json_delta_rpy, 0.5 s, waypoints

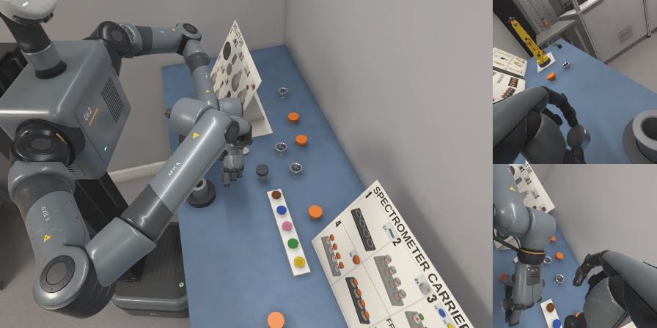R 454 -50 1124, 1 -1 -100, 62 78 0, 25, tips 17 18 108, 27 75 109, 6 44 75, -13 40 67. L 413 14 904, -11 -9 -99, -25 97 -5, 14, tips 17 -25 108, 26 -66 109, 6 -45 63, -14 -43 56. Camera 562 -609 1768, -9 62 -78, 100 7 -6

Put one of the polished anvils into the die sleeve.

{"right": {"position": {"x": -0.1, "y": -0.2, "z": -0.1}, "thumb": {"thumb_x": 0.3, "thumb_y": 0.6, "thumb_z": 0.0}, "index": {"index_x": 0.1, "index_y": -0.2, "index_z": 0.0}, "middle": {"middle_x": 0.0, "middle_y": 0.0, "middle_z": -0.1}, "ring": {"ring_x": 0.2, "ring_y": 0.0, "ring_z": -0.1}}, "left": {"position": {"x": -88.2, "y": 1.1, "z": -9.4}, "rotation": {"roll": -2.0, "pitch": 1.2, "yaw": -18.5}, "grip": 0.00, "thumb": {"thumb_x": 3.4, "thumb_y": -15.1, "thumb_z": -6.1}, "index": {"index_x": -1.0, "index_y": 14.5, "index_z": -7.1}, "middle": {"middle_x": 0.0, "middle_y": 0.0, "middle_z": -0.1}, "ring": {"ring_x": 0.1, "ring_y": 0.0, "ring_z": -0.1}}}
